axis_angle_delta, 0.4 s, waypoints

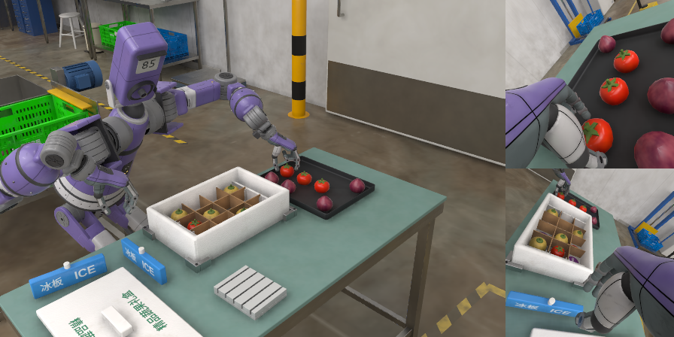R 359 -390 233, 0 1 -100, 62 78 0, 32, tips 15 23 124, 21 70 126, 4 70 126, -13 70 122. L 519 333 37, 6 -5 -100, -90 -43 -3, 36, tips 15 -12 124, 15 -82 126, 6 -43 74, -10 -40 66. Base. Camera 1194 -1212 905, -42 79 -46, 89 45 -4

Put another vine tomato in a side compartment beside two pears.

right position: 0.0 0.0 0.0; gripper: 3.2; thumb: 0.0 -0.1 0.0; index: 0.0 0.0 0.0; middle: 0.0 0.0 0.0; ring: 0.0 0.0 0.0
left position: 0.0 0.0 -0.2; rotation: -0.23 -0.78 -0.59 0.1; gripper: 2.8; thumb: 0.0 -0.6 0.0; index: 0.0 0.5 0.0; middle: 0.0 0.0 -0.1; ring: 0.0 0.0 -0.1
base: 0.0 0.0 0.0
